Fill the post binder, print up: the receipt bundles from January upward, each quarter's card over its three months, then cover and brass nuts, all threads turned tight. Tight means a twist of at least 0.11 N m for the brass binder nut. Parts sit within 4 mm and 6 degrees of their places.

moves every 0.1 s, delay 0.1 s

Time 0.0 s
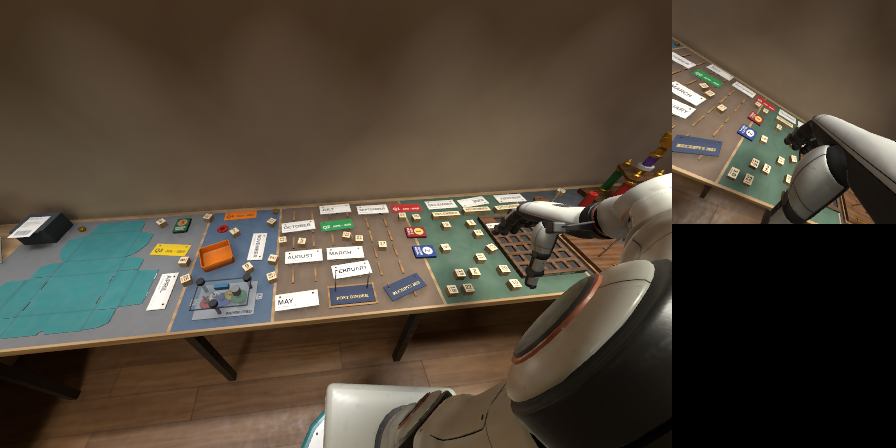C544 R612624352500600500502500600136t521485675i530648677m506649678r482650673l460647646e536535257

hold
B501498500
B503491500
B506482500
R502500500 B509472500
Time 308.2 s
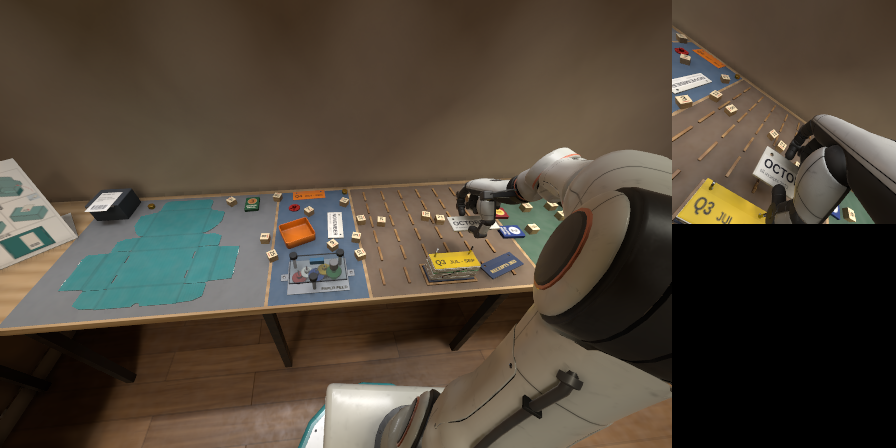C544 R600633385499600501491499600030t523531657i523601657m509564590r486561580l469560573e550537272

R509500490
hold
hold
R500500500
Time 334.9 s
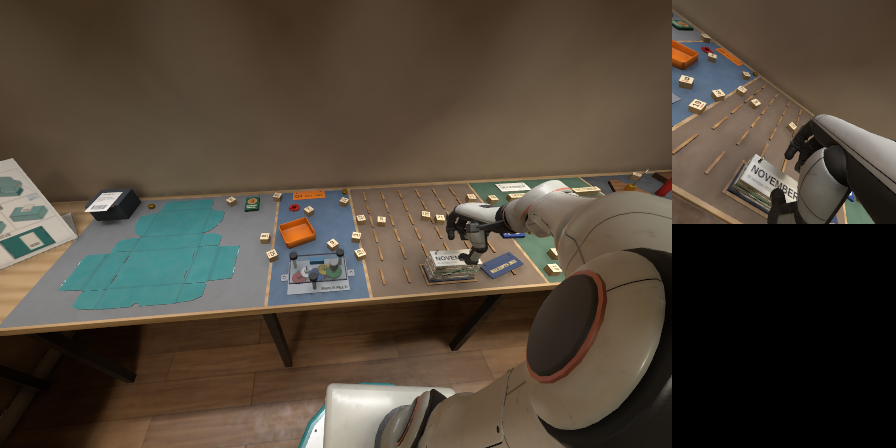C544 R586640370500600500491500600035t521528662i522605663m509562605r486557592l470554583e539535259

hold
B501496500
B503489500
B504481500
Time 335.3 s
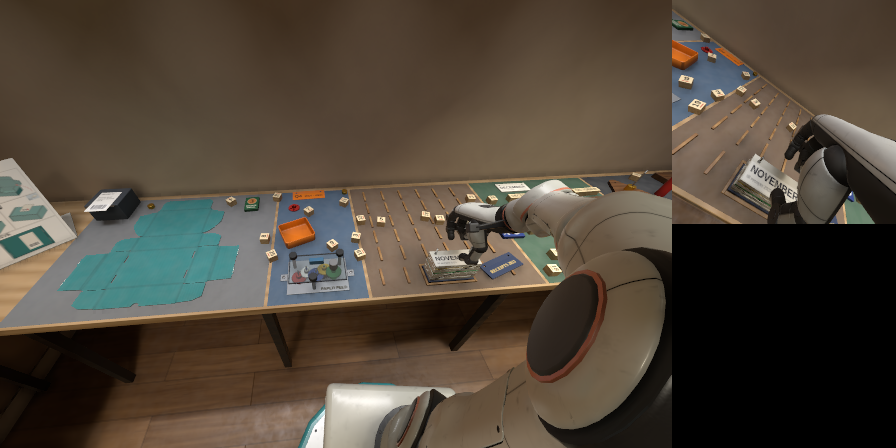C544 R587640370500600500491500600035t521528662i522605663m509562606r486557594l470555584e540535259

B506473500
B508466500
B509460500
B511454501
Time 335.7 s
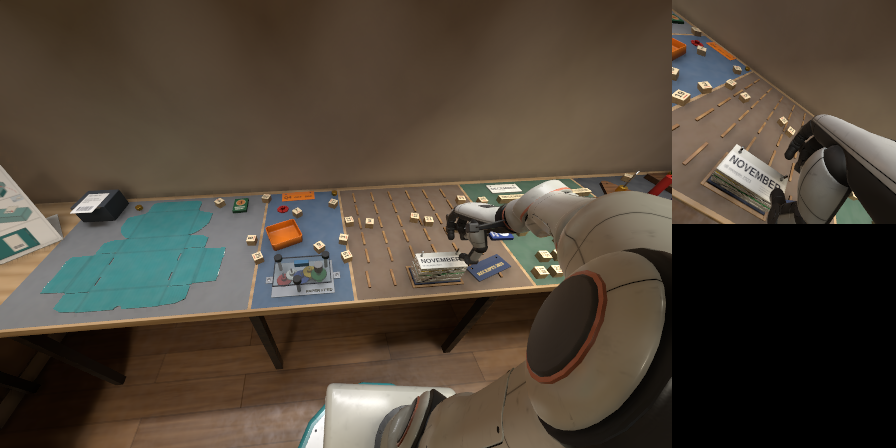C544 R587640370500600500491500600035t521528662i522605663m509562606r486557594l470555584e540535259

B512449501
B513444500
B513440500
B515436500
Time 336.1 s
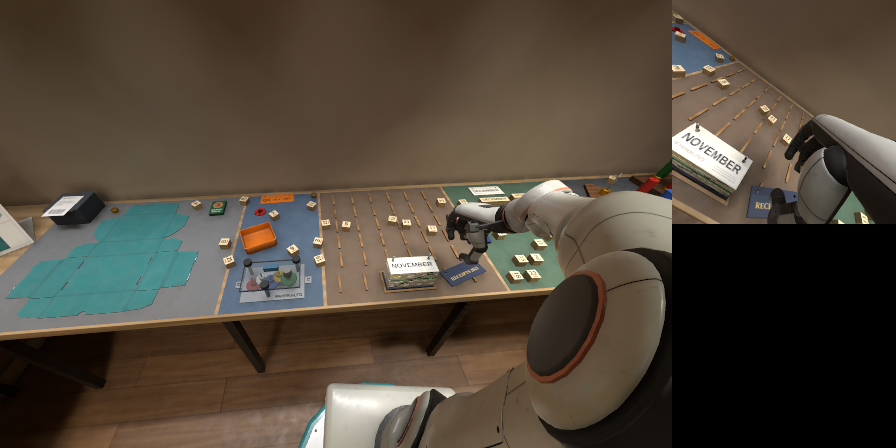C544 R586640370500600500491500600035t521528662i522605663m509562606r486557594l470555584e540535259

B515434500
B516433501
B516431501
B516433500
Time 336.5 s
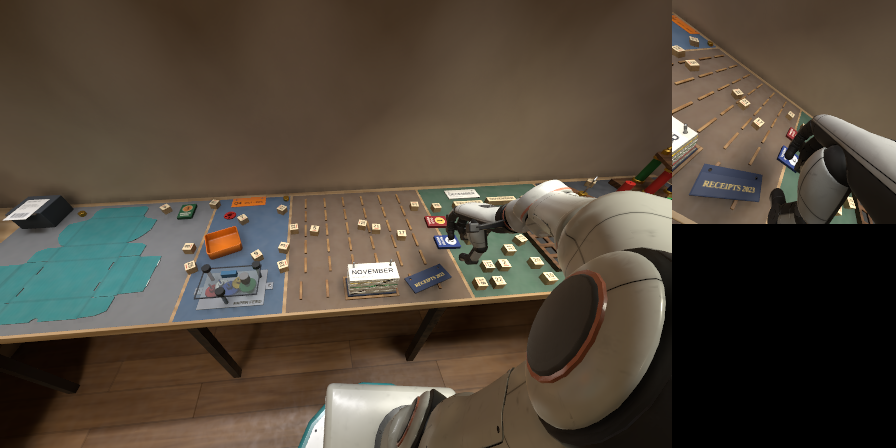C544 R586640370500600500491500600035t521528662i522605663m509562606r486557594l470555584e539535259

B515434500
B515436501
B514439501
B513443500
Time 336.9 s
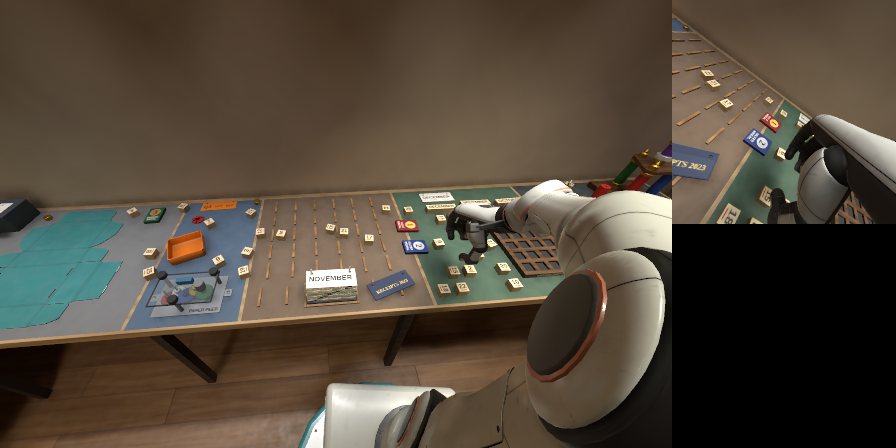C544 R586640370500600500491500600035t521528662i522605663m509562606r486557594l470555584e539535259

B512446500
B511451500
B510457500
B508465500
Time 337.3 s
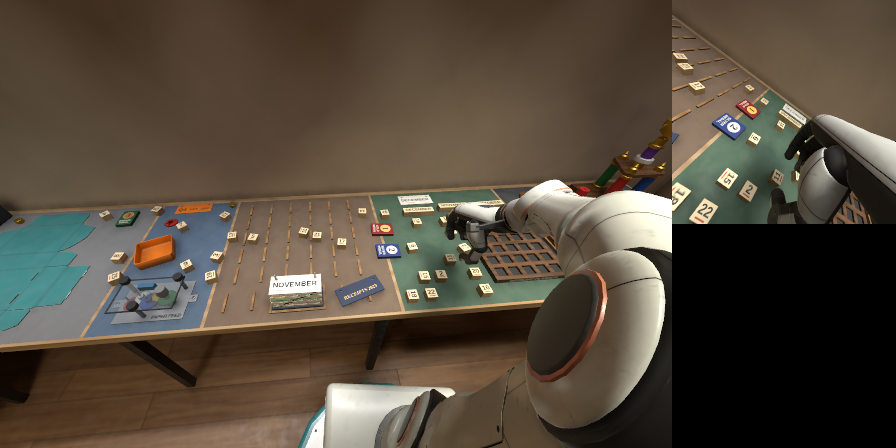C544 R586640370499600500491500600035t521528662i522605663m509562606r486557594l470555584e539535259

B507472500
R499499499 B505479500
B503486500
hold
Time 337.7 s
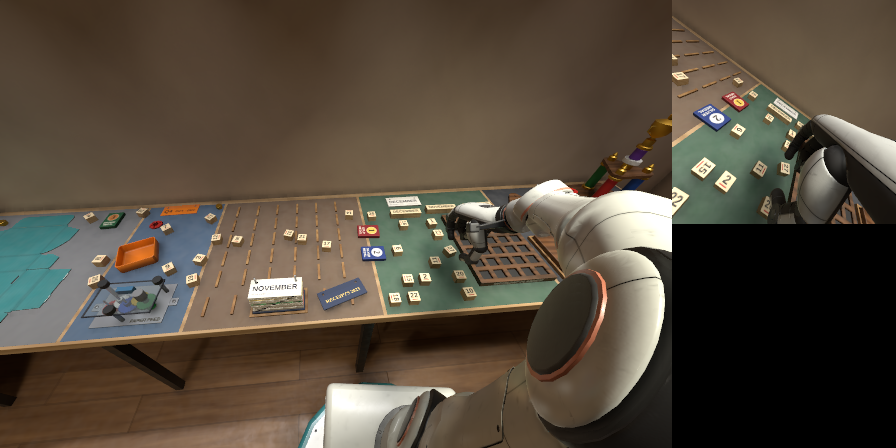C544 R586640370499600500491500600035t521528662i522605663m509562606r486557594l470555584e539535259

hold
hold
hold
hold
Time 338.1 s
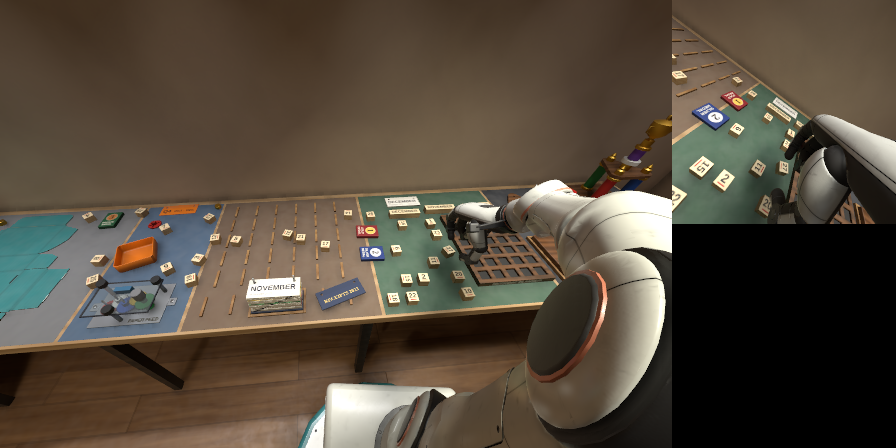C544 R586640370500600500491500600035t521528662i522605663m509562606r486557594l470555584e539535259

R501501510
R501502522
R502504533
R503504541501500500500
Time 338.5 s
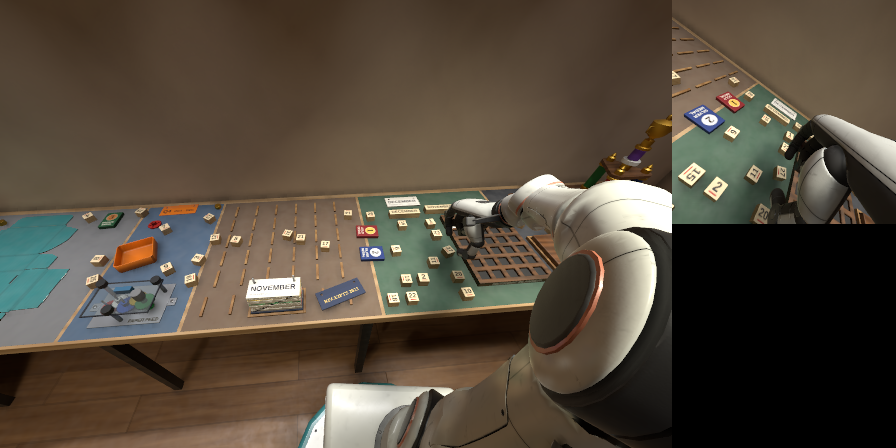C544 R587641379500600499491501600035t521528662i522605663m509562606r486557594l470555584e544536266

R503505546502500500500
R503505550
R504506551
R504506550
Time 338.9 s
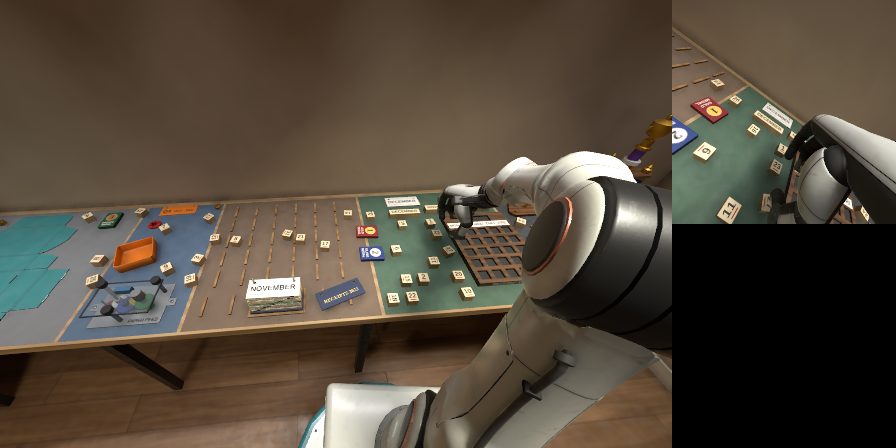C544 R588644400499600499491501600035t521528662i522605663m509562606r486557594l470555584e552539283

R503506551503501500500
R502506550
R503508550503500499500
R503509549503500499500
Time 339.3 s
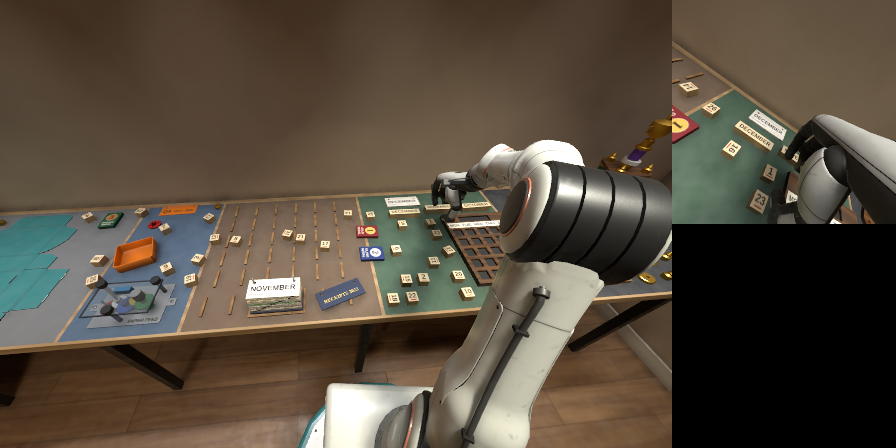C544 R589647422499600500491500600035t521528662i522605663m509562606r486557594l470555584e558547300

R503508546
R503507542503500500500
R502506532
R502504522
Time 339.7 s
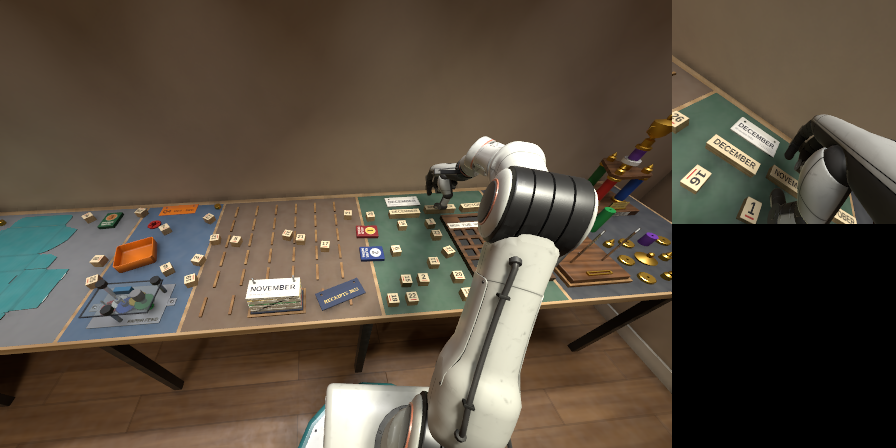C544 R591651440499600501491499600035t521528662i522605663m509562606r486557594l470555584e562558314

R501501510
R500499502
hold
hold
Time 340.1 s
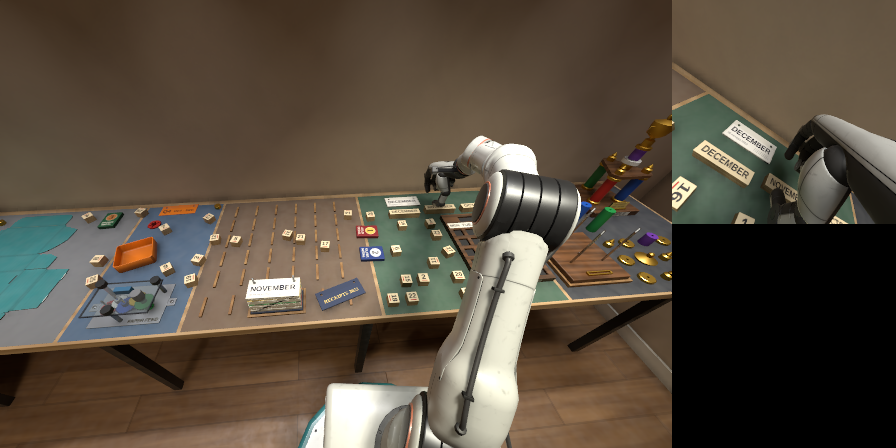C544 R591652443499600503491497600035t521528662i522605663m509562606r486557594l470555584e562559316

Rt501500500i499501500
Rt521510503i499515504m500500508r500500502
Rt556534498i502549503m498515545r499501524l500499506
Rt572561480i505577488m496576572r494539568l495511541
Rt555581458i510575473m497638540r489612564l482560563
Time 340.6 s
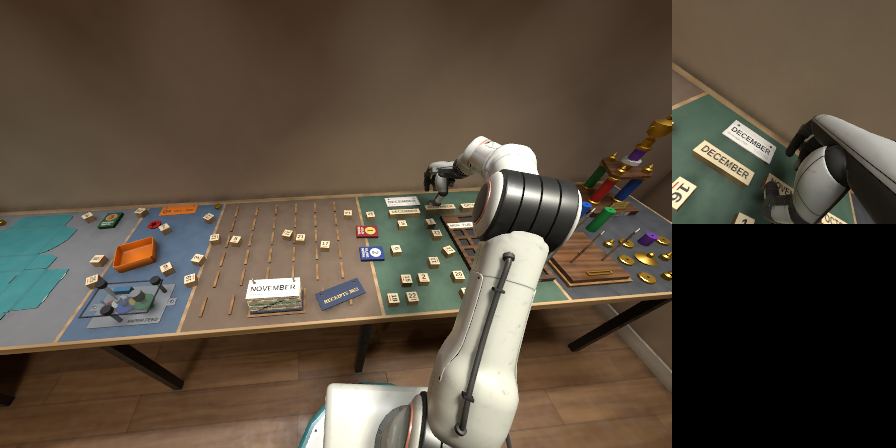C544 R591652443499600503491497600035t562547664i522639669m507567637r486556610l470554589e562559316

Rt511583448i513547472m500636490r491638521l469603538
Rt483561460i511518486m501580465r495606476l476600498
Rt481531479i507505495m501516488r500532483l490549484
Rt490507497i503495505m500495505r500503497l498513491
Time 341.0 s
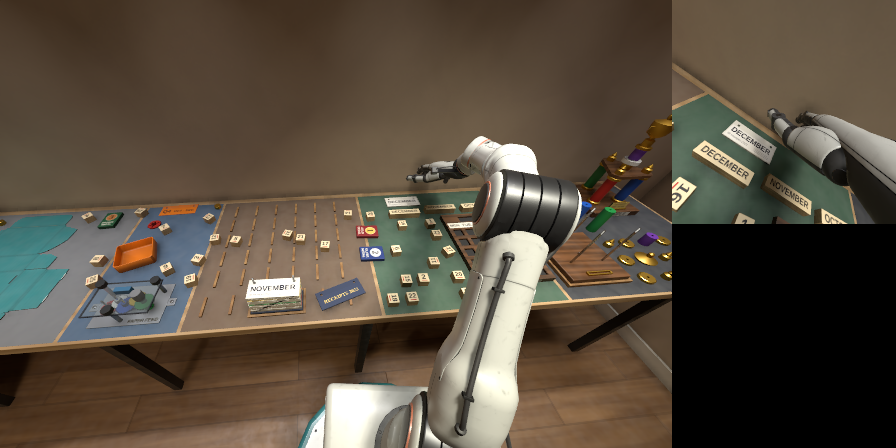C544 R591652443499600503491497600043t590641607i536701640m506710653r475698647l441660634e562559316

Rt493489515i503486513m500428528r502459523l500492505
Rt484478524i503469525m501363495r507390510l512441516
Rt471472523i503464525m502365437r510364453l526395484
Rt469481512i501473517m501425416r508406416l526407442
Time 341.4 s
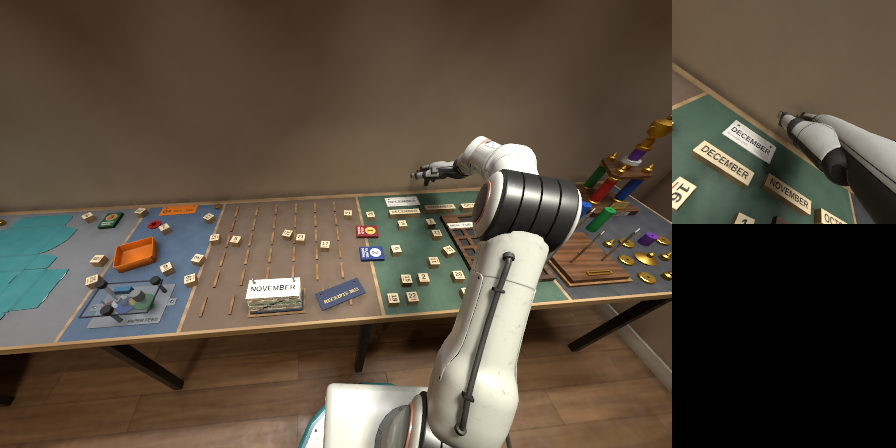C544 R591652443499600503491497600000t573629626i541679660m507597669r481613670l446624648e562559316

Rt479490505i500485508r503469432l521457434
R500499499501500500500t491495500i500493503l506495461
Rt499496501m500501492r500500496l499500489
R498500500t500496501r500502494l500500495
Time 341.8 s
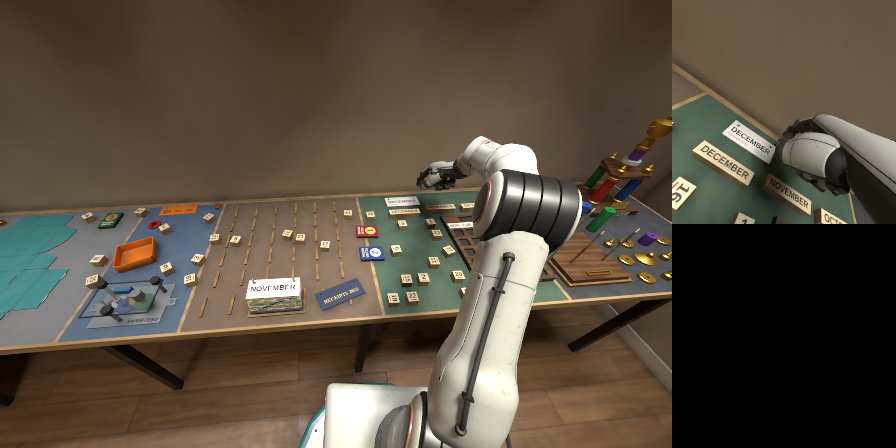C544 R591652443499600504491496600000t546614633i541656672m508556596r486552589l469553580e562559315

R491505503r500502495
R483512505t500499500
R476519508
R472522510
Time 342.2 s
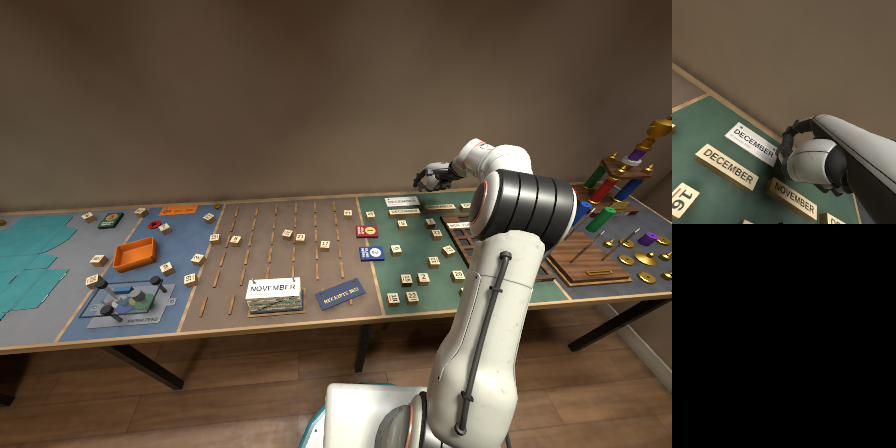C544 R586656445499600503491497600000t547611634i541656672m508557591r486553584l469553577e560560318

R475520509501501499500
R482516506t499500500
R490514503
R496513501
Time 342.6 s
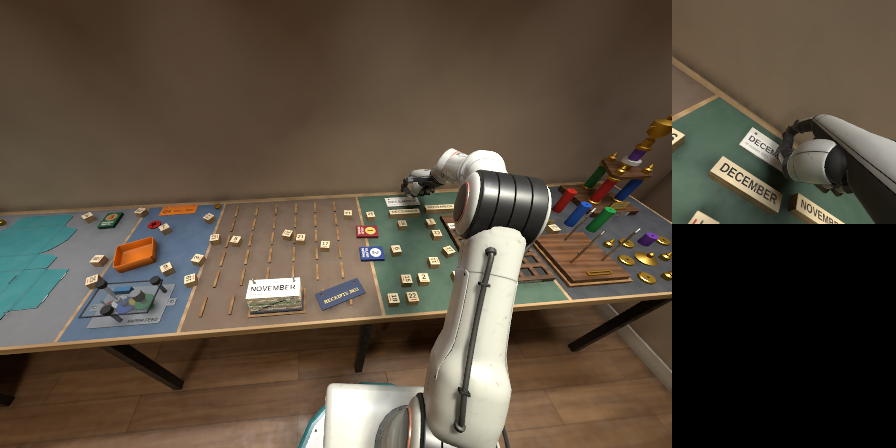C544 R576665449500600504492496600000t547611634i541656672m508557591r486553584l469553577e557563321

R500510497
R501507492
R501503489
R501500487
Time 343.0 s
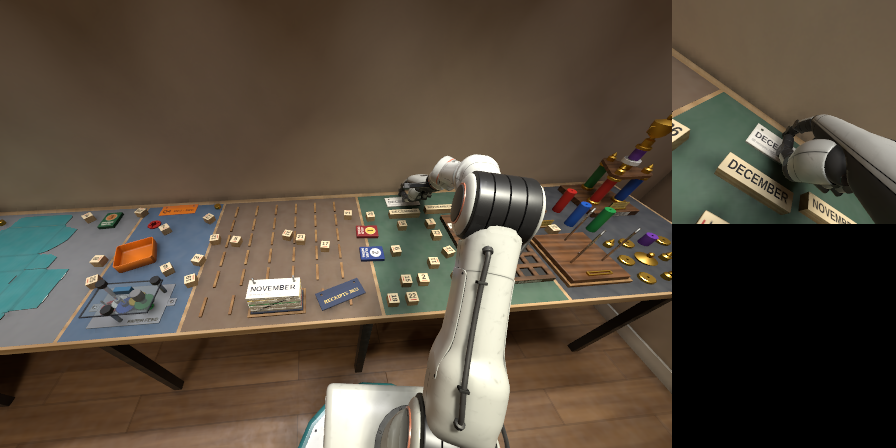C544 R576669447500600504492496600000t546611634i541656672m508557591r486553584l469553577e558562320

R501497487
R502495490
R506491494
R511489495
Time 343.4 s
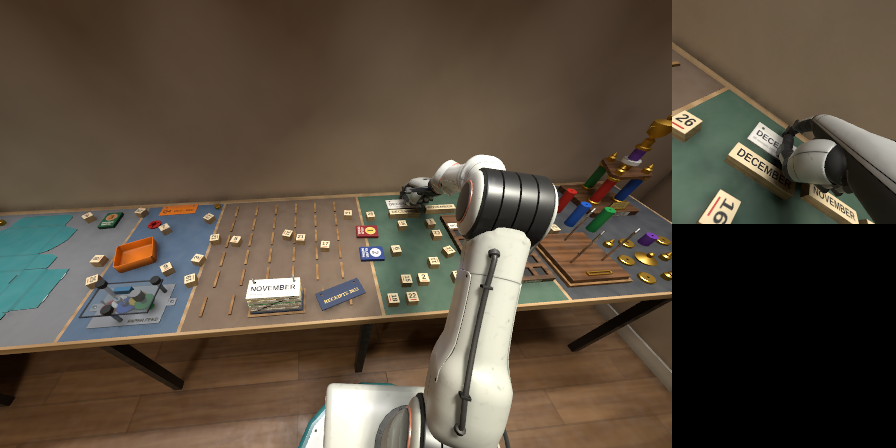C544 R577668443500600505492495600000t546611634i541656672m508557591r486553584l469553577e558559317

R521492492
R530496488
R535499486
R534500486
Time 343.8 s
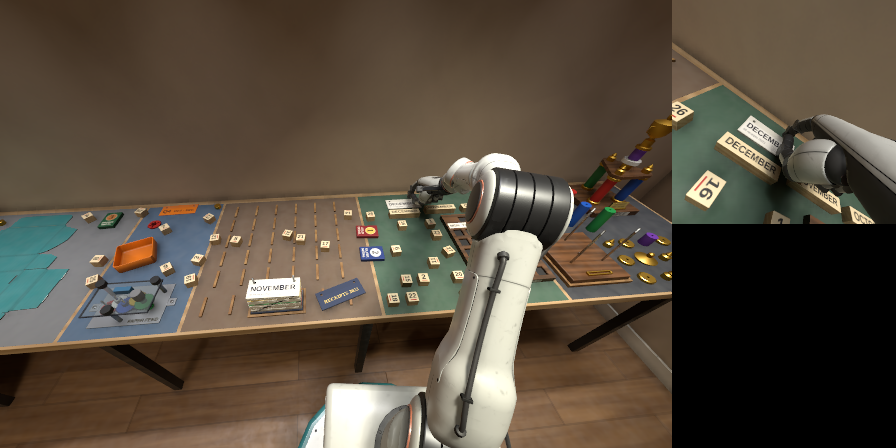C544 R587666439500600504492496600000t546611634i541656672m508557591r486553584l469553577e562559315

R528501488
R520503491
R509507495
R501510498
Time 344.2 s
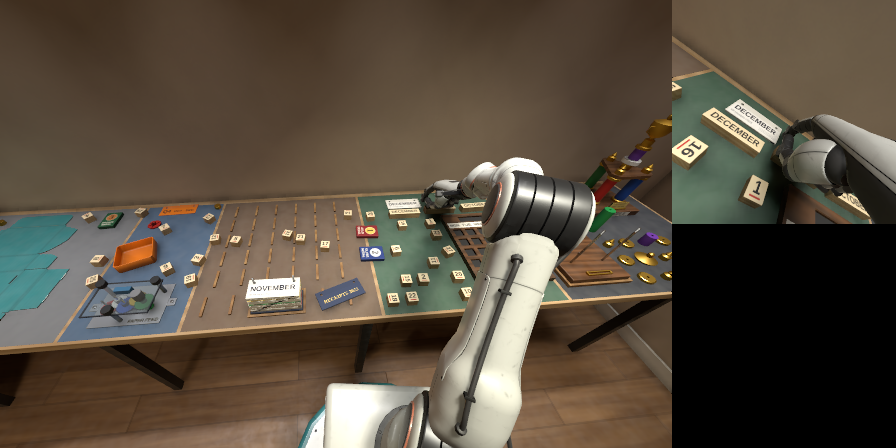C544 R598667435500600504492496600000t546611634i541656672m508557591r486553584l469553577e566559314

R492507499
R486502498
R484498498
R484499498
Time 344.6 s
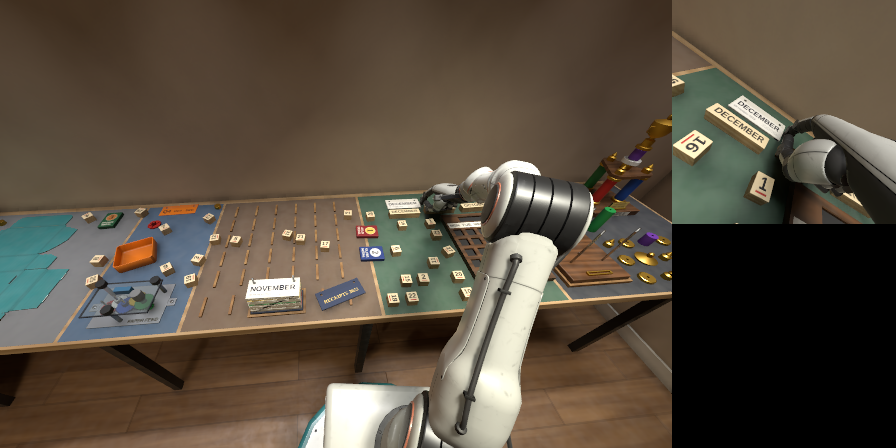C544 R594669434500600504492496600000t546611634i541656672m508557591r486553584l469553577e564559314

R481499498
R480499498i499500500
R479499497
R480499497
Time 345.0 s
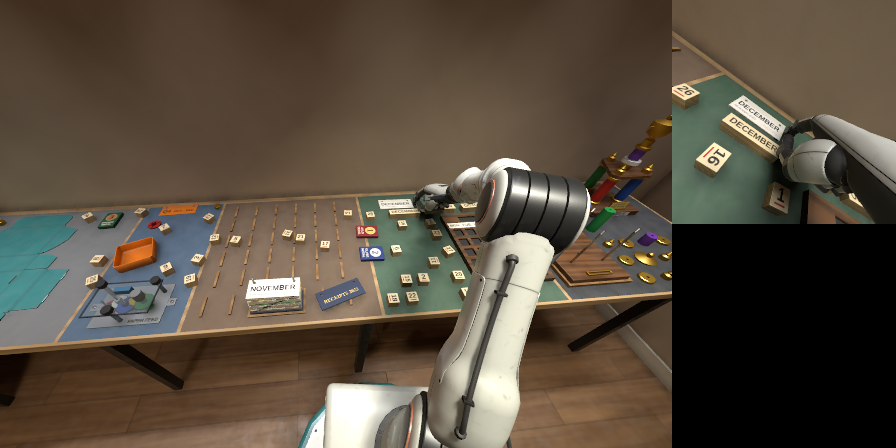C544 R586669434500600504492496600000t546611634i540656672m508557591r486553584l469553577e560556313

R482499498
R485499498i501500500
R486499498
R489496498
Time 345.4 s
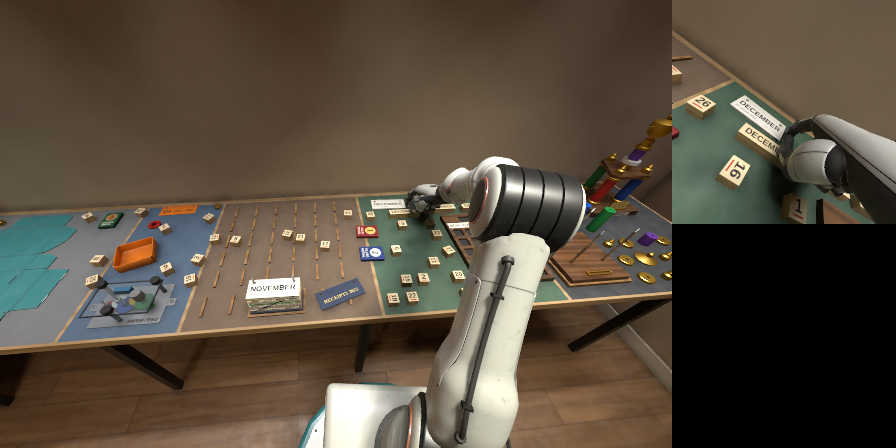C544 R578669433500600504492496600000t546611634i541656672m508557591r486553584l469553577e557554312

R494490499
R498485499
R498481498
R495481495
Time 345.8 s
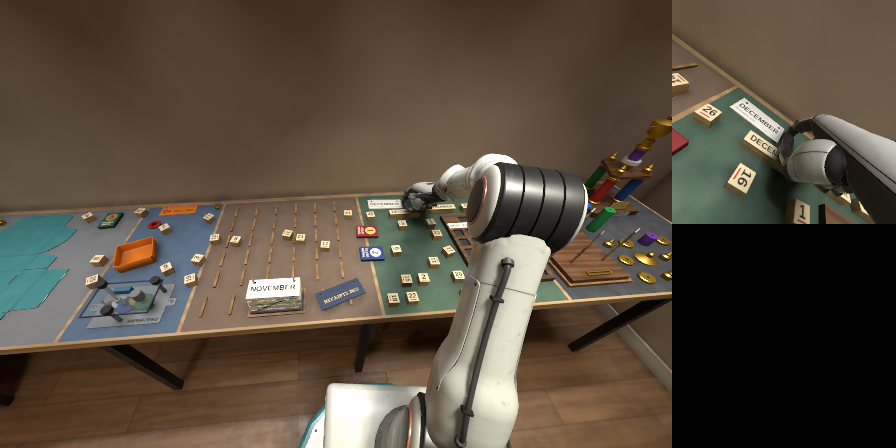C544 R576665433500600504492496600000t546611634i541656672m508557591r486553584l469553577e556552309

R486479491
R479478488
R480480489
R484485491
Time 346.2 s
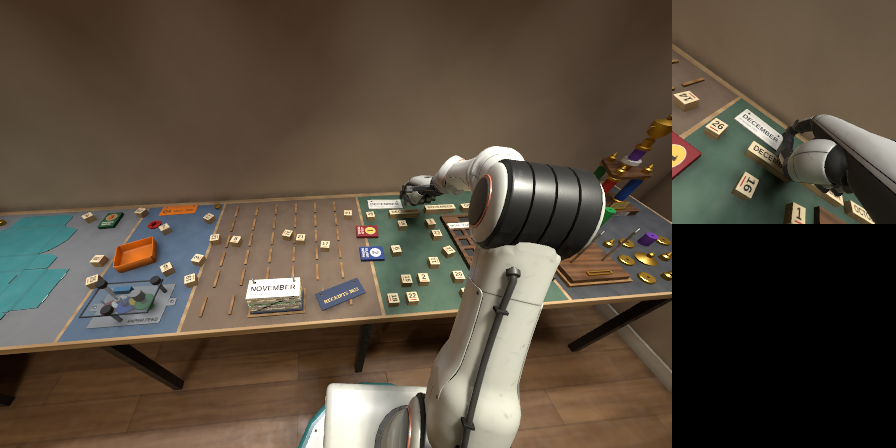C544 R570656429500600505492495600000t546611634i541656672m508557591r486553584l469553577e552547302

R491492495
hold
hold
hold
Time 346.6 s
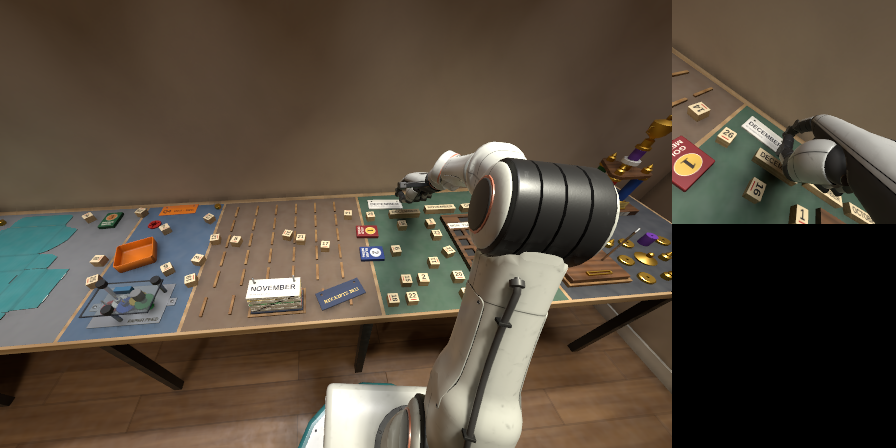C544 R566653427500600504492496600000t546611634i541656672m508557591r486553584l469553577e551546301

hold
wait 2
Rt500491511i497499501m500500501
Rt496461534i490497503m501501505r500501502l501500501
Rt487422544i487494504m501501508r500500502l501500502
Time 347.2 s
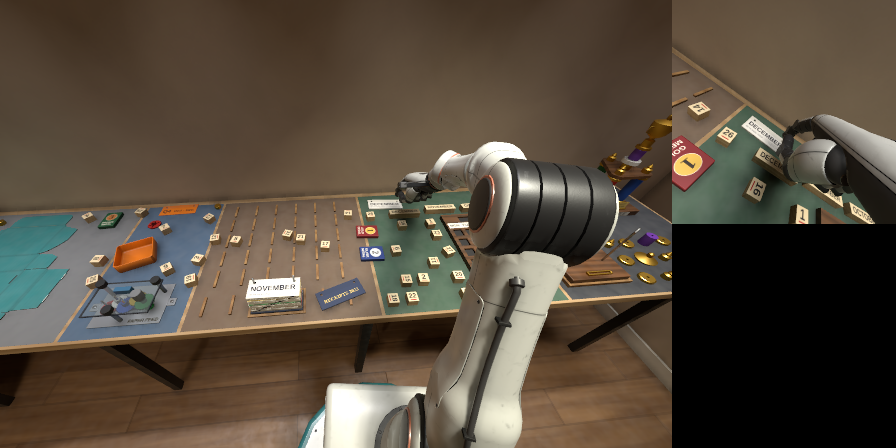C544 R566653427500600504492496600000t546606641i539656673m508557591r486553584l469553577e551546301

Rt481392529i489493503m501503512r500502507l501501504
Rt482421510i490495501m500504510r500501505l501501503
Rt487450496r500501504l500502505
Rt493479495i496500500r500501502
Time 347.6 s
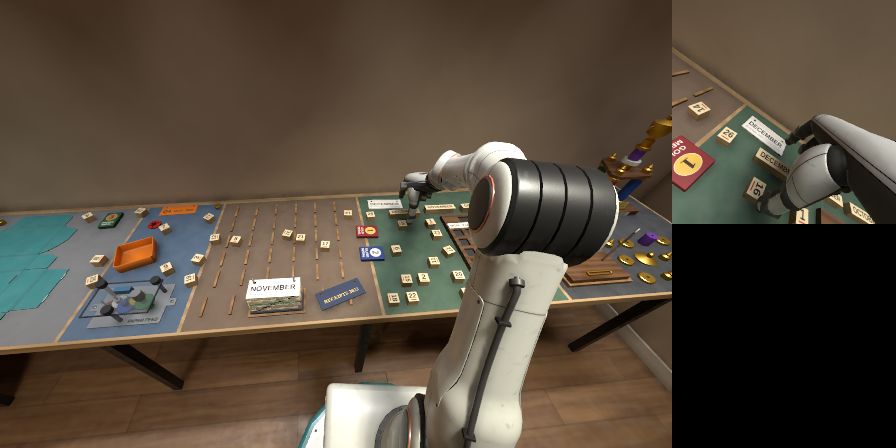C544 R566653427500600504492496600084t526499679i524649676m509561604r486555590l470554581e551546301

Rr500501502l501501503
Rt499496499r500501502
R500494499t500509501i500488502r500501502
R500484500t500515502r500501502
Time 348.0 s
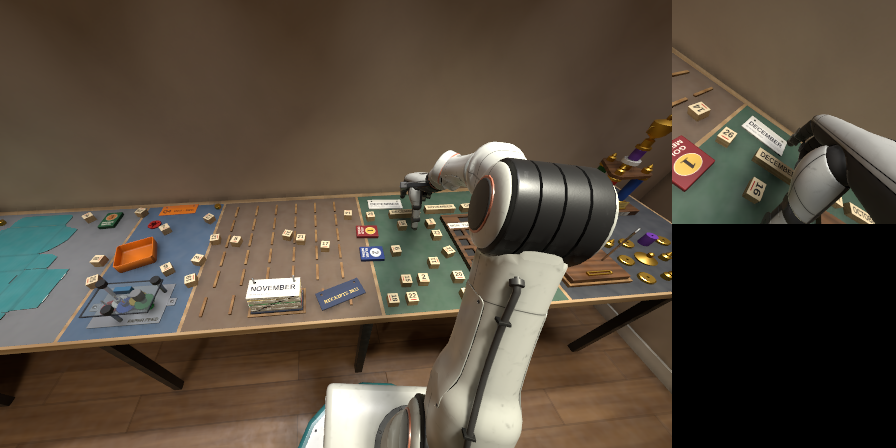C544 R566653427500600504492496600100t522484675i522648676m508562605r486556592l470555584e551546300

R499479509t500516501i500490501
R497485525499502500500t499512500i499491500
R495497537498503500500t500511500i500488500
R495506542498503500500t500513500i500488500
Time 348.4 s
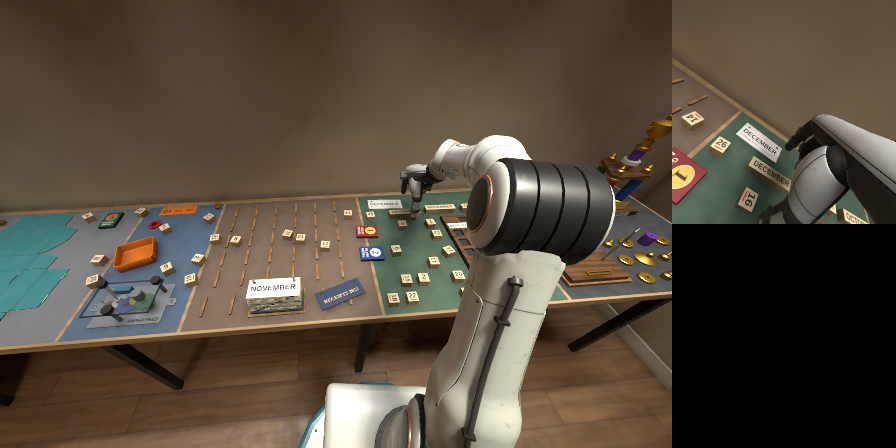C544 R565647435500600503494497600072t521504677i521632678m508562605r486557594l470555584e551550307

R496508538499503500500t500512500i500488500
R497506528500503500500t500510500i500488500
R498503517t500508497i500488495
R498501508501501500500t500508491i500488487
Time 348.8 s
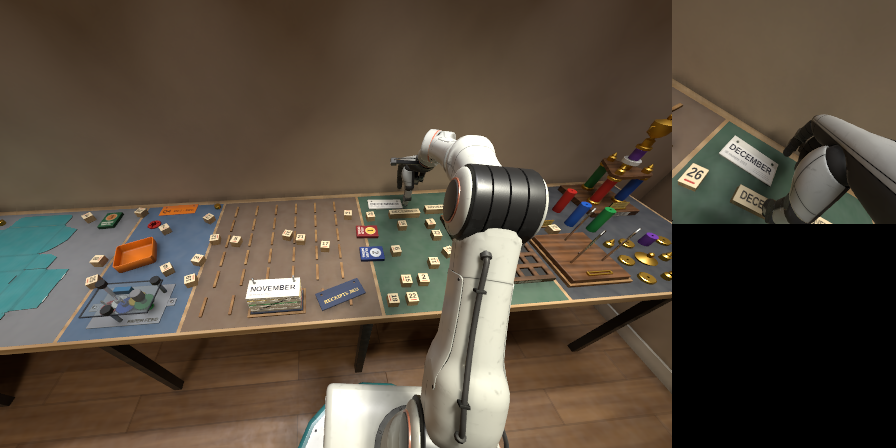C544 R564650449500600500498500600050t521518677i521616678m508562605r486557594l470555585e551558318

Rt500509486i500494491
Ri500497491
Rt501505498i501492497
Rt502509491i502490490
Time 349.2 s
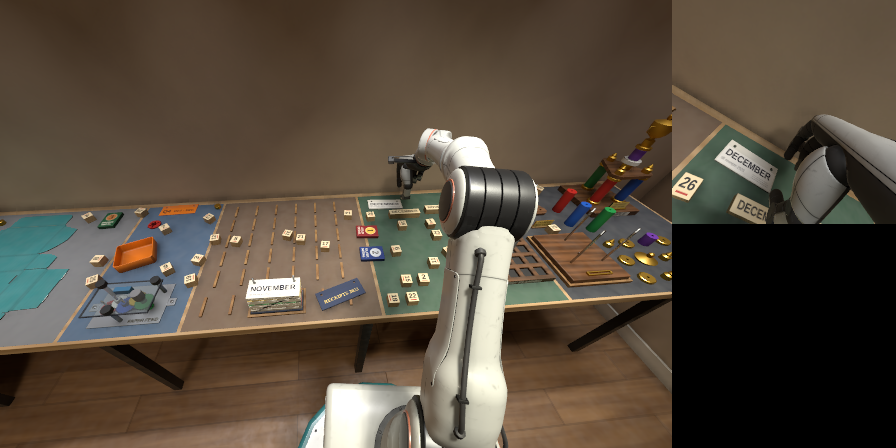C544 R563650450500600500499500600034t522528663i522605665m508562605r486557594l470555585e551559318

Rt501503492i501497492
Rt499496499i499506501
hold
hold
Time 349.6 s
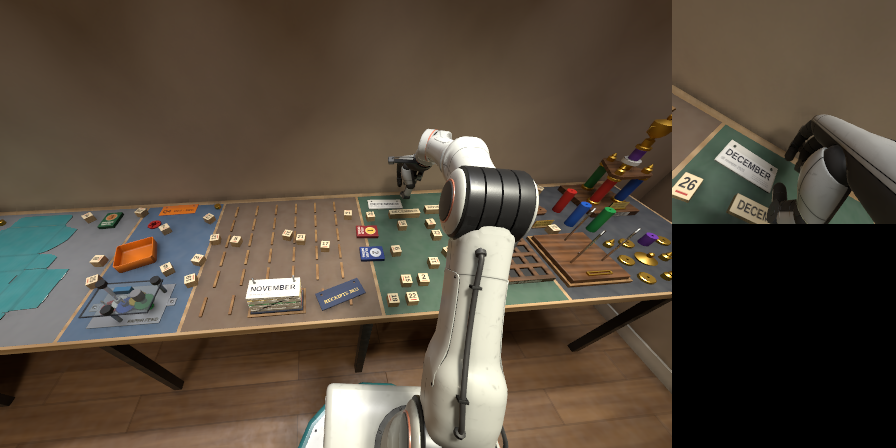C544 R563650450500600500499500600031t522530659i522603661m508562605r486557594l470555585e551559318

hold
R493501501499499500500t500497506i500504508
R484504503498499500500t500494513i500503512
R475508505497500500500t501496512
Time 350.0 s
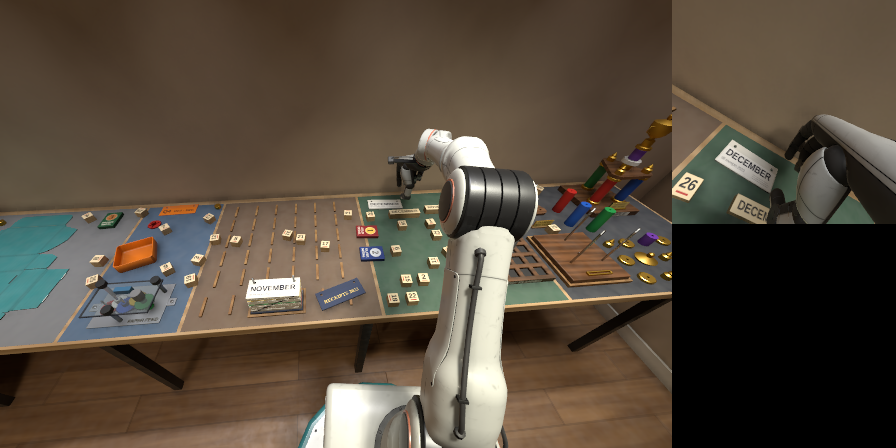C544 R561651451500600499498501600038t522526666i521608669m508562605r486557594l470555585e550560320

R470511506496500500500t502498506i500503505
R471516505497500500500t500500501i500503502
R478520503498500500500t501500500
R489518502499500500500t500498501
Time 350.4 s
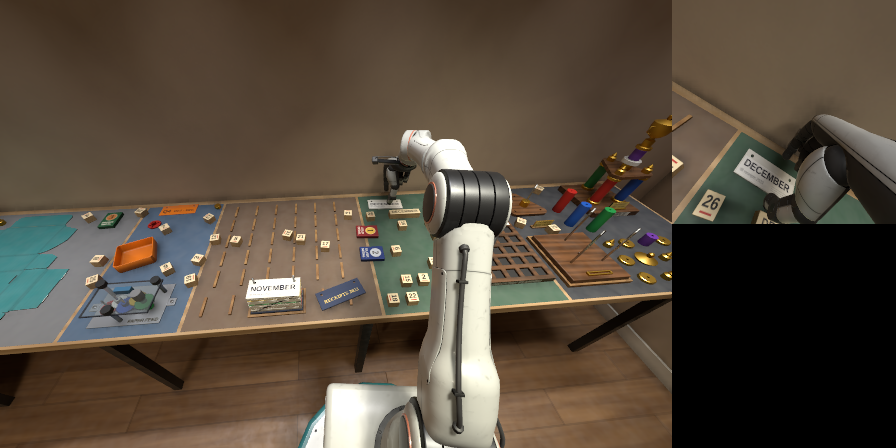C544 R549657453500600494498506600043t523522675i521612676m508562605r486557594l470555585e546564324

R496515500t499498501
R500507499
hold
R501499499
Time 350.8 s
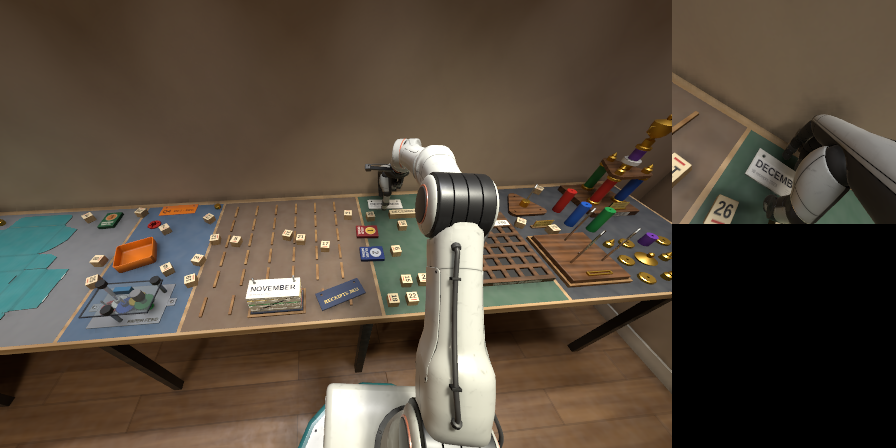C544 R547663454500600493498507600046t522520676i521612677m508562605r486557594l470555585e545565326

hold
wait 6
R500502499
R500506499
R500506498
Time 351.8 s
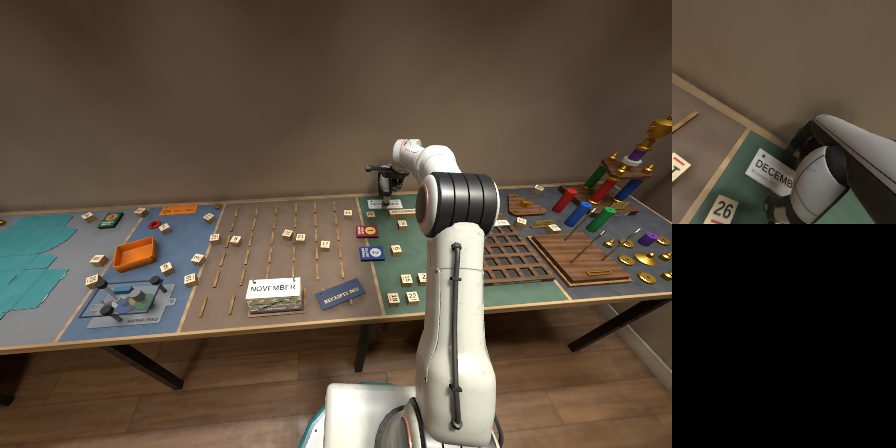C544 R547664454500600493498507600046t522520676i521612677m508562605r486557594l470555585e545566326

R500503498
R501500495
R501499492
R500499490
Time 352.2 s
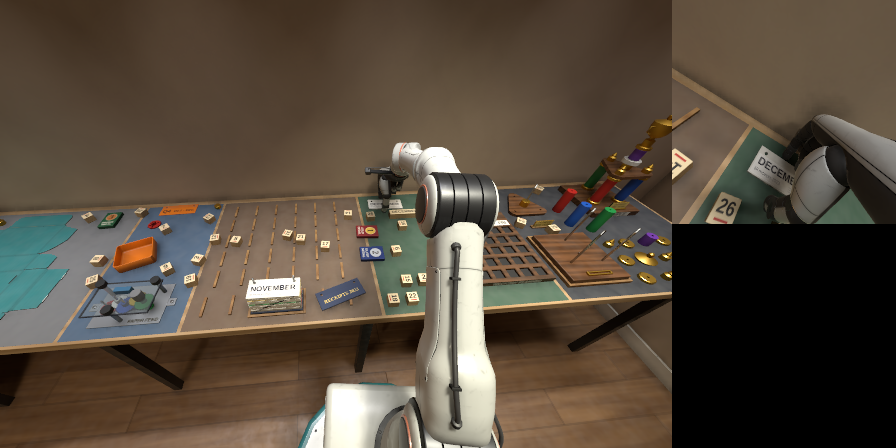C544 R548666452500600493498507600046t522520676i521612677m508562605r486557594l470555585e545564325

R500499490
R500498495
R500497500t500501498i500497495
R497498503501500500500t500505492i500495491
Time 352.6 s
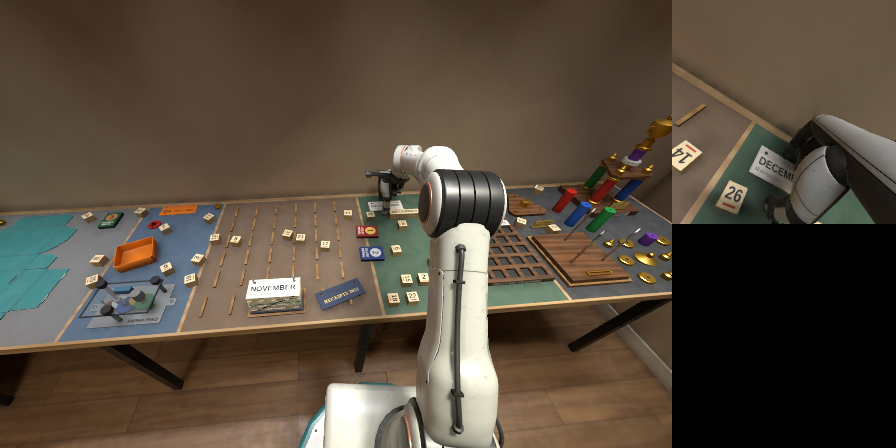C544 R547665450500600494498506600045t522520676i521612677m508562605r486557594l470555585e545563323

R494501503504500500500t500504492i500496491
R493505503505500500500i500497492
R494506503504500500500t500503492
R497504501t500506497i500496500m500500499r500500499l500500499
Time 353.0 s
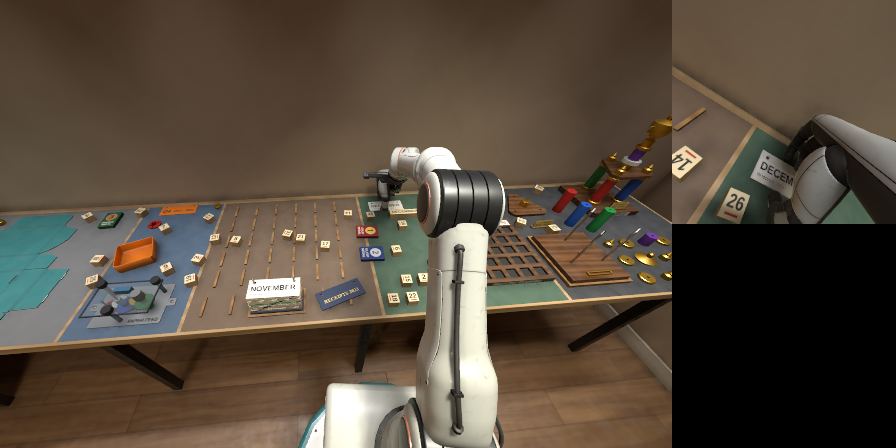C544 R545667452500600499498501600037t522525668i522606665m508562605r486557594l470555585e544563323

R499501499501500500500t500502495i500500499m500500501r500501500l500501500
hold
R500498500m500500501r500500501l500500501
hold
